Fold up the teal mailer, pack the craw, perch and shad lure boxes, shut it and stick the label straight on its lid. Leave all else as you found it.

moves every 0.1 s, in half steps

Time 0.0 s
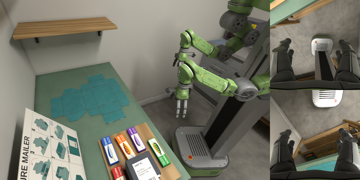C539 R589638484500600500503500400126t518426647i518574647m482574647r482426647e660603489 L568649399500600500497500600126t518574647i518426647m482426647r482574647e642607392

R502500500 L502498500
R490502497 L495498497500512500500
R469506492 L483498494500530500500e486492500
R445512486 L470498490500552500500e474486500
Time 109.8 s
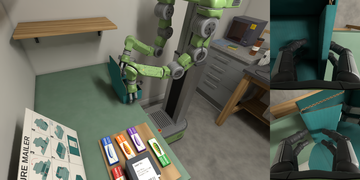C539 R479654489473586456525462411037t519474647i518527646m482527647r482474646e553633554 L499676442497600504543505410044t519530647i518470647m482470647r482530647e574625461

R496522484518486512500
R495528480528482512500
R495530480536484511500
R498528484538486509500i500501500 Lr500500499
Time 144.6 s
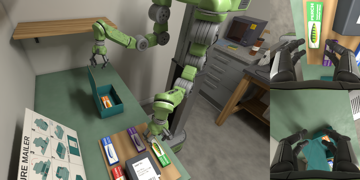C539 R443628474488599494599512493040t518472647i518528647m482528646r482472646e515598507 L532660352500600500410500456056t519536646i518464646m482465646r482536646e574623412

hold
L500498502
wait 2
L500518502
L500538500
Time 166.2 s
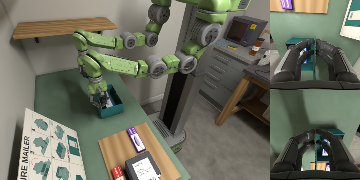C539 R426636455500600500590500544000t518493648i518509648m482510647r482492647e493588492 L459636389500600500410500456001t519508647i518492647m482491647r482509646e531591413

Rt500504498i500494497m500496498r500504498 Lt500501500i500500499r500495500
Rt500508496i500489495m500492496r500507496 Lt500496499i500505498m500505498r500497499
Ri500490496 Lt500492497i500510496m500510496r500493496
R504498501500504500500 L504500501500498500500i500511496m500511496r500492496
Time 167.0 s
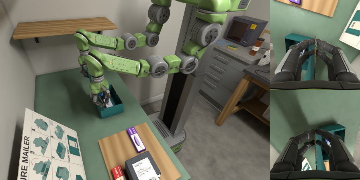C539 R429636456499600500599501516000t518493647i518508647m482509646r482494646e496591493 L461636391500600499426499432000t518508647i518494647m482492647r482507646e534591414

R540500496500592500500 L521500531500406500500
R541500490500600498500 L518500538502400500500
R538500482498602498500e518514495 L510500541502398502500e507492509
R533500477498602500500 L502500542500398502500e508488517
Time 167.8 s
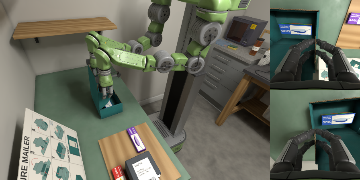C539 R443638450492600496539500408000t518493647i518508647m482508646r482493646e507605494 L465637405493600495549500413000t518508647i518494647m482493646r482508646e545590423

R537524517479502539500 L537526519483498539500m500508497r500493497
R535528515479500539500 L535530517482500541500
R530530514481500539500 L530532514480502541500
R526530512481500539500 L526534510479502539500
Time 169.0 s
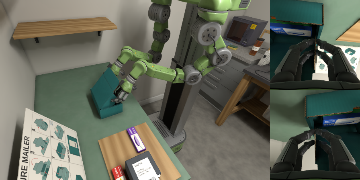C539 R454650455440574470539495408000t518493647i518508647m482508646r482493646e546630521 L475650411440574470549504413000t518508647i518494647m482493647r482508646e589614431

L502502502500500500500
hold
hold
R500496500
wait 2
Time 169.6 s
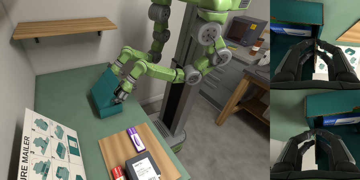C539 R453650455440574470539495408000t518494647i518508647m482508646r482494646e545630521 L475650411440574470549505413000t518508647i518493647m482493647r482508646e589614431

hold
Rt500512495i500485493m500487494r500512495 Lt500496498i500504498m500504498r500497498
Rt500518491i500477487m500479488r500521489 Lt500499500i500501500m500501500r500499500
Rt500519489i500474485m500476486r500523487 Lt500501500i500499500m500499500r500501500
Lt500502500i500498500m500498500r500501500
Rt500518490 Lt500502500i500498500m500497500r500502500
Lt500502500i500497500m500497500r500503500
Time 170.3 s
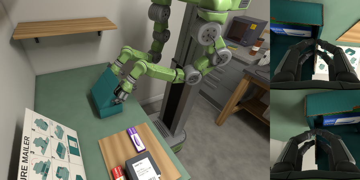C539 R453650455440574470539495408000t518495646i518508646m482508646r482494646e545630521 L475650411440574470549504413004t518512647i518491647m482490647r482510647e589614431

L500498500t500508499i500491500m500491500r500508500
Lt500513499i500487500m500488500r500512500
Lt500512499r500509500
Lt500504500
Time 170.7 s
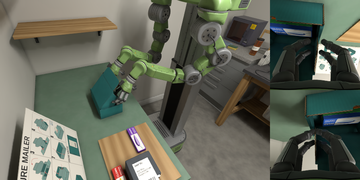C539 R453650455440574470539495408000t518495646i518508646m482508646r482494646e545630521 L475650411440574470549504413029t518525646i518479647m482479647r482521647e589614431

Lt500499500
Lt500497500
L511488505
L524468511
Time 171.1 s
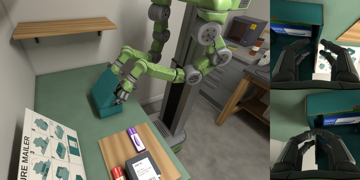C539 R453650455440574470539495408000t518495646i518508646m482508646r482494646e545630521 L476648411440574470549504413028t518522646i518478647m482478647r482522647e590614431

L539444519498498500500
L554426523496500499500
Re500498502 L555416520487514494500t500501500i500499499m500499499r500502500e530492496
L546414512469536484500e514506496
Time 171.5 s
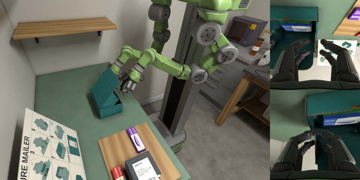C539 R453650455440574470539495408000t518495646i518508646m482508646r482494646e545630521 L487632416440574469542496409029t518522646i518478646m482478647r482523647e597611431

Re500502500 L535418505454554476500t500502500i500498500m500498500r500502500e494508499
L525426507447564471500e488498500
L506442517443568472500e478492499
L485464535439570472500
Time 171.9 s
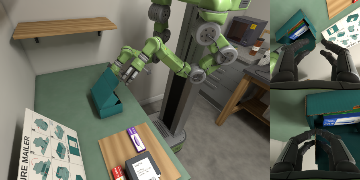C539 R453650455440574470539495408000t518495646i518508646m482508646r482494646e545630521 L490618419440573468492455411032t518524646i518476647m482476647r482524647e595611430

L470480545438570473500t500501500i500499500m500499500r500501500
L464486548438570473500
L464492544444562476500t501500500m500500499r500500499
L465498539455552480500t500499500m500501500r500499500
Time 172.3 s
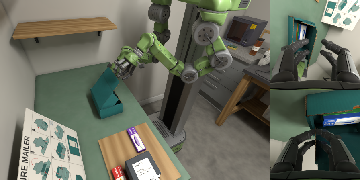C539 R453650455440574470539495408000t518495646i518508646m482508646r482495646e545630521 L482615428438571466445430454033t519525646i518475647m482476646r482524646e586611432

L466508529470536486500t500496500i500504500m500504500r500496500
L466520519487516494500t500496499i500507498m500507499r500493499
L469528508t500499500i500502500m500502500r500499500
L476528499t500496500i500504500m500504500r500496500
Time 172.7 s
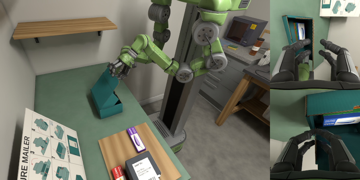C539 R453650455440574470539495408000t518495646i518508646m482508646r482495646e545630521 L474620432438571467437429467026t519521646i518480646m482480646r482520646e579612434

Rt500509496i500486494m500487494r500511495 L485518496i500503501m500504501r500496501
Rt500499500i500499500m500499500r500501500 L495508497t500496500i500504500
Ri500501500m500501500r500499500 Lt500496500i500505500m500505500r500495500
Rt500499500i500502500m500501500r500499500 Lt500496501i500505500m500506500r500494500
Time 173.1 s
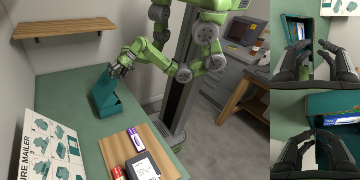C539 R453650455440574470539495408001t518492647i518509647m482510647r482493646e545630521 L473622431438571467437429467015t519516646i518485646m482485647r482515647e579612434

Rt500499499i500502499m500502499r500499499 Lt500496501i500505501m500506500r500494500
R502500500t500498499i500503499m500502499r500498499 Lt500495500i500505500m500505500r500495500
Rt500491500i500508500m500508500r500491500 Lt500494500i500506500m500506500r500499500
Rt500485500i500512501m500513501r500485501 Lt500494500i500506500m500506500
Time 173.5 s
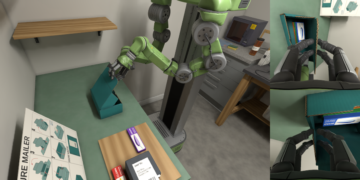C539 R453650455440574470539495408013t518485647i518514646m482515646r482487646e545630521 L473622431437571467437429467003t519510647i518491647m482492647r482511647e579612434

Rt500485500m500509501r500488501 Lt500500499i500506500
Rt500493500r500494500 Lt500495497i500506497m500507497r500492497
Rt500501500 Lt500487494i500514492m500516491r500482492
Lt500481491i500521487m500523486r500474487
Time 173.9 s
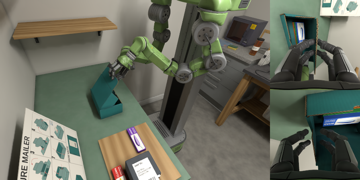C539 R453650455440574470539495408030t518476647i518522647m482521647r482478646e545630521 L473622431438571467437429467000t519509646i518495646m482495646r482509646e579612434

R509488505498498500500 Lt500481490i500522487m500524485r500475486
R520470509496496499500 Lt500482491r500476487
R533450518491494495500
R544432524487492494500
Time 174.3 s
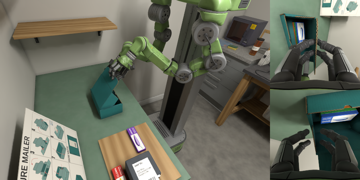C539 R458642457443574464542489410028t518478646i518522647m482521647r482478646e548629523 L473622431438571467437429467000t519508646i518495646m482495646r482508646e579612434

R526430541493490491500t500497500i500503499m500504500r500497500
R485440565504490487500
R450456572514492484500t500495500i500505500m500505500r500495500
R432470564520492481500t500491500i500509500m500509500r500490500
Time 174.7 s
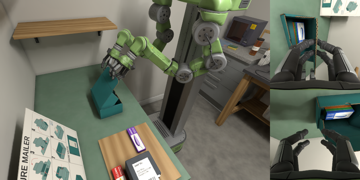C539 R454630471453580464547489413037t518473647i518526646m482526647r482474646e543626519 L473622431437571467437429467000t519508646i518495646m482495646r482508646e579612434

R426486533521494477500t500487500i500514500m500513500r500486500
R426502492518498471500t500486500i500515500m500515500r500484500
R428512464518498469500i500511500r500489500
R431516453518498469500t500495500
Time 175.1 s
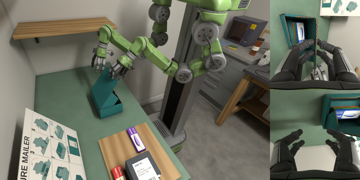C539 R438632468473593475548490413067t518458647i518541647m482541647r482458647e518617510 L473622431438571467437429467000t519508646i518495646m482495646r482508646e579612434

R434518451516498467500i500503500m500503500
R436520449514498468500t500493500i500507500m500507500r500493500
R449530439510498470500t500488500i500512500m500512500r500488500
R469544424507498475500m500511500r500489500
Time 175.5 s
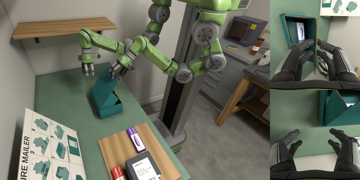C539 R426639456497599484547487412086t518448647i518551647m482550647r482449647e496603498 L473622431438571467437429467000t519508646i518495646m482495646r482508646e579612434

R483554411503498477500
R487558407499500478500t500498500
R490554415497500480500
R496548428498500484500i500501500
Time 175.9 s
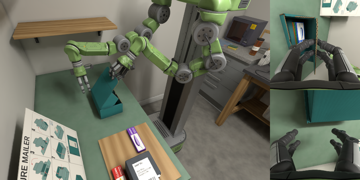C539 R423651437515598485545480413093t518445647i518554647m482555647r482445647e482592486 L473622431438571467437429467000t519508646i518495646m482495646r482508646e579612434

R504546441499500490500
R519550449497500494500
R532552457
R537550464
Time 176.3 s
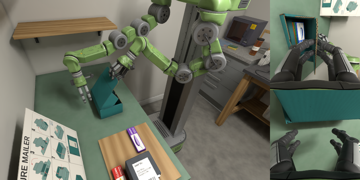C539 R428661427520597485544477413094t518445647i518555647m482555647r482445647e478583478 L473622431438571467437429467000t519508646i518495646m482495646r482508646e579612434

R533542473
R518522485
R505506495 Li500521488m500524485
hold
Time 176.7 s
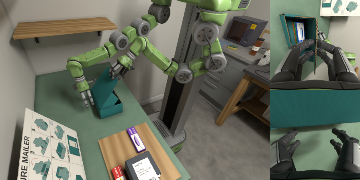C539 R430666424519597484544477413094t518445647i518555647m482555647r482445647e480583476 L473622431438571467437429467000t519508646i518495646m482495646r482508646e579612434

R505498503500500500500
hold
L504500501498500502500
L508506503497502508500
L513512504494502515500
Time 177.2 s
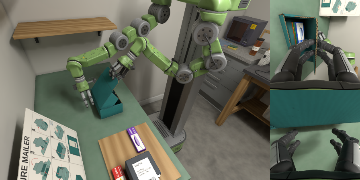C539 R430666424519597484544477413094t518445647i518555647m482555647r482445647e480584476 L473623431436569466439427469000t519508646i518495646m482495646r482508646e581613433

L517520508489500522500
L521526509488500528500
R504498501 L521530509486502530500
L521530509484502533500
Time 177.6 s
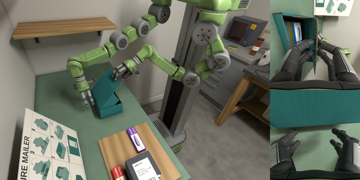C539 R430666424519597484544477413094t518445647i518555647m482555647r482445647e480583476 L477627433424552461454415476000t519508646i518495645m482495646r482508646e592618429

L521532509484502533500
L520532509486504532500
L518530510486506532500i500520489r500475486
L515530508484506533500
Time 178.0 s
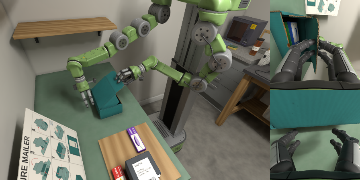C539 R430666424519597484544477413094t518445647i518555647m482555647r482445647e479583476 L481632434414528459475404487000t519508646i518495645m482495646r482508646e602622423

L513532508484508533500
L511532507484510533500
L507530503484510533500
L496528501486510532500
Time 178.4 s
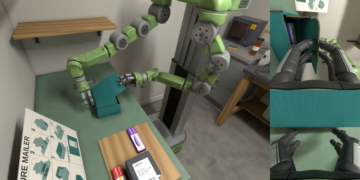C539 R430666424519597484544477413094t518445647i518555647m482555647r482445647e479583476 L483638435408502462497400500000t519509647i518495645m482496645r482509647e606625420

L479526491488508526500
L463524481491508520500t500481490i500519490m500523487r500474485
L454522476
L454520476498502502500t500486493i500516492m500517491r500480490
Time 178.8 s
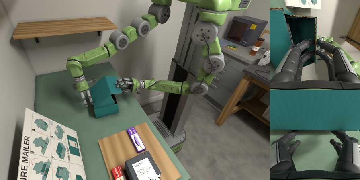C539 R430665424518597484542478412092t518445647i518553647m482555647r482445647e479583476 L476642432407486467513401506000t519508646i518495646m482495646r482509646e603629425

L469512484t500496498i500507496m500507496r500494498
Ri500502500 Lt500502501i500503498m500502498r500501501
Lt500503501i500502498m500502498r500502501
Lt500503501i500502498m500502498r500502501
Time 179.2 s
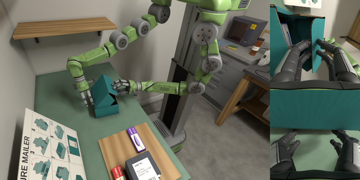C539 R430666424519597484543477413094t518445647i518555647m482555647r482445647e479583476 L473643431407485468513401507002t519511647i518492646m482493646r482511647e601630426

Ri500502499 Lt500502500i500500498m500500498r500502500
Lt500505500i500495499m500494499r500505500
Lt500511499i500486500m500485500r500510499
Lt500513499i500485501m500485501r500512499
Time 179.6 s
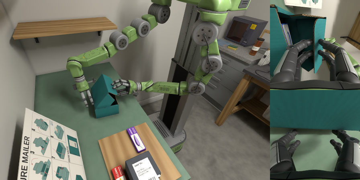C539 R430666424519597484543477413094t518445647i518555646m482555647r482445647e479583476 L472644430407486467513401507015t518518647i518487645m482487645r482518647e601630426

Lt500511499i500490501m500490501r500510499
Li500496501r500506500
Lt500502500i500501500m500501500r500501500
Lt500490498i500512496m500512496r500486497
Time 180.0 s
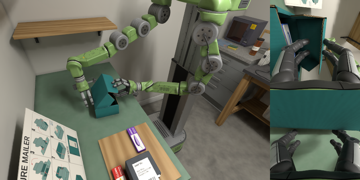C539 R430666424519597484544477413094t518445647i518555646m482555647r482445647e479583476 L472644430407486467513401507035t518529646i518478646m482478646r482530646e601630426

Lt500482496i500522492m500522492r500474493
L502498502t500485496i500517494m500517494r500479494
L513490508503498493500t500503500i500497501m500497501r500502500
Ri500501501 L528478514506496487500t500515503i500484505m500484505r500515503
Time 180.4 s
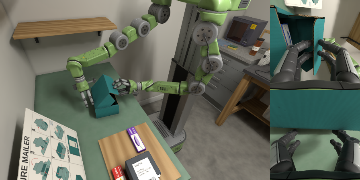C539 R430666424519597484544477413094t518445647i518555646m482555647r482445647e479583476 L473643431407488466511401506006t518516643i518494641m482494641r482515643e602629426

L542466522510496482500t500513503i500485505m500485505
L548458525511496478500t500502502i500496503m500495503r500503502
L540452523514492472500t500500501i500495501m500495501r500502501
L524448515515488465500t500504501i500489501m500489501r500505501
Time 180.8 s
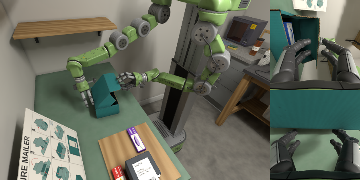C539 R430666424519597484544477413095t518445647i518556647m482555647r482445647e479583476 L482635435408507462494400497029t518526646i518481646m482481646r482527646e607624420

L509448509517488463500t500504500r500504500
L501450504517488461500r500502500
L492452501515490464500
Ri500499499 L488454498514494470500
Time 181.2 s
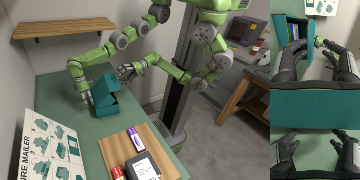C539 R430666424519597484544477413095t518445647i518556647m482555647r482445647e479583476 L483625436417536458468407484044t518530646i518470647m482471646r482531646e600619424

L485462494513496476500m500499500
L487472494510498482500
L493484497505500491500
hold
